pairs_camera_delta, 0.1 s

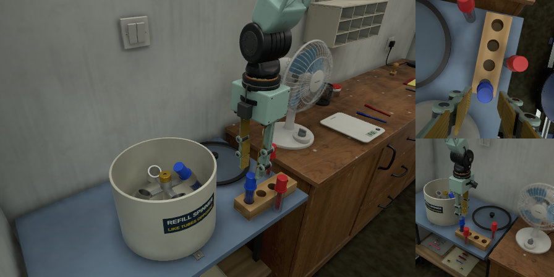R 125 75 800, 0 85 52, 66 39 -64, 49. Camera 658, 0 -85 -52

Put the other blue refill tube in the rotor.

position x=+2 y=+20 z=+13
